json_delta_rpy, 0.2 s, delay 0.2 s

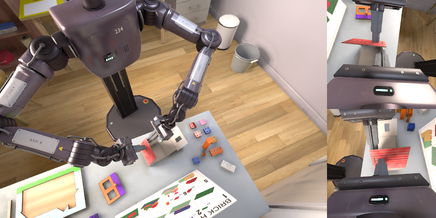R 465 -131 100, 10 70 -71, 99 -15 0, 0. L 453 -82 96, -12 -70 -71, -99 15 2, 1. Base. Camera 707 -181 851, -40 29 -87, 61 79 -1

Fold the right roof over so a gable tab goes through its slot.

{"right": {"position": {"x": -0.7, "y": -0.2, "z": 1.1}}, "left": {"position": {"x": -0.7, "y": -0.6, "z": 0.0}, "grip": 0.00}}
